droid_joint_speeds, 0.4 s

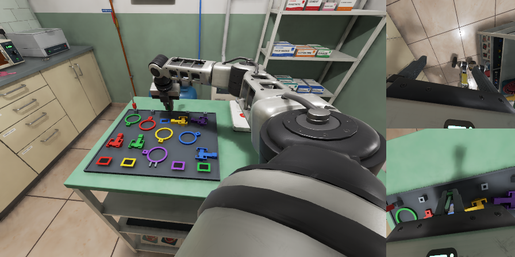R joints 76 62 -77 73 67 -82 71, 522 -498 910, 15 -25 -95, -86 -51 0, 12. L joints -30 124 32 98 119 -84 25, 420 358 1069, 0 0 -100, 0 -100 0, 110. Torso joints 399. Base. Head -55 40. Camera 89 -70 1282, 44 -63 -64, -82 -57 0

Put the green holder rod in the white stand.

[0.17, 0.02, -0.10, 0.03, 0.07, -0.07, -0.01, 1.00, 0.00, 0.00, 0.00, 0.00, 0.00, 0.00, 0.00, 0.00, -0.002, 0.000, 0.000, 0.000, 0.00, 0.00]
